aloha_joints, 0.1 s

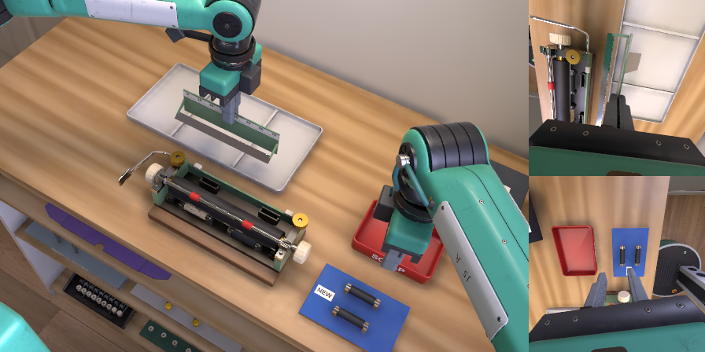R joints 126 66 -124 112 -77 85 121, 514 -382 158, -1 1 -100, -98 -17 1, 34. L joints 94 9 -90 77 96 -92 -21, 618 -45 134, -5 0 -100, 100 1 -5, 1. Torso joints 565. Base. Camera 102 -382 812, 52 27 -81, 51 -86 5
[1.640, 0.160, -1.566, 1.348, 1.677, -1.612, -0.366, 0.01, 2.197, 1.153, -2.161, 1.955, -1.345, 1.476, 2.114, 0.31, 0.565, 0.000, 0.000, 0.000]

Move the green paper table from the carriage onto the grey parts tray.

[1.645, 0.239, -1.616, 1.428, 1.497, -1.495, -0.363, 0.00, 2.196, 1.154, -2.161, 1.956, -1.347, 1.475, 2.114, 0.31, 0.565, 0.000, 0.000, 0.000]
